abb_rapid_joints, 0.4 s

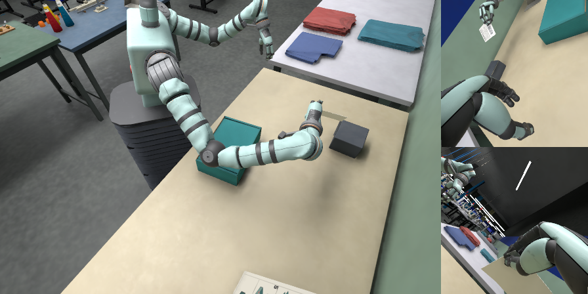R joints 24 54 24 76 147 -85 -44, 535 -443 1029, 54 56 -63, 39 49 78, 0, tips 12 36 103, 18 42 105, 2 44 104. L joints 65 15 -16 87 100 -122 14, 540 11 982, 4 2 -100, -20 98 1, 40, tips 13 -13 105, 18 -66 105, 3 -66 105. Torso joints 216. Base. Camera 98 -922 1579, 12 60 -79, 97 -25 -4
T_ROB_R: MoveAbsJ [23.7,54.2,24.4,76.3,146.8,-84.6,-43.5], vmax, fine, tool0;
T_ROB_R: g_MoveTo 0.0;
T_ROB_R: Set_thumb [11.7,36.3,103.0];
T_ROB_R: Set_index [17.9,42.2,104.8];
T_ROB_R: Set_middle [2.3,44.2,104.4];
T_ROB_L: MoveAbsJ [65.0,15.2,-15.8,87.4,100.1,-122.4,14.4], vmax, fine, tool0;
T_ROB_L: g_MoveTo 40.2;
T_ROB_L: Set_thumb [13.1,-12.7,104.8];
T_ROB_L: Set_index [17.6,-65.5,105.2];
T_ROB_L: Set_middle [3.4,-65.5,105.1];
Set_torso [216.4];
Set_base [0.0,0.0,0.0];

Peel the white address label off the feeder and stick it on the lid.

T_ROB_R: MoveAbsJ [23.7,54.2,24.4,76.6,146.6,-84.4,-43.4], vmax, fine, tool0;
T_ROB_R: Set_thumb [16.7,61.4,88.9];
T_ROB_R: Set_index [16.0,22.3,92.9];
T_ROB_R: Set_middle [4.5,34.0,98.4];
T_ROB_L: MoveAbsJ [64.8,15.4,-15.8,87.8,100.3,-122.4,14.5], vmax, fine, tool0;
T_ROB_L: g_MoveTo 40.1;
T_ROB_L: Set_thumb [13.1,-12.9,104.8];
T_ROB_L: Set_index [17.6,-65.6,105.2];
T_ROB_L: Set_middle [3.4,-65.2,105.3];
Set_base [-38.2,-27.6,-13.5];
